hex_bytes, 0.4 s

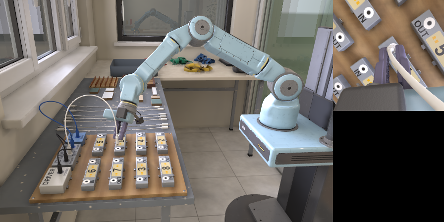R -154 425 816, -21 80 -56, -94 -1 33, 10. Camera 500, 1 37 93, 100 -2 0

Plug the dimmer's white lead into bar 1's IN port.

7557F98DE800800800FFF
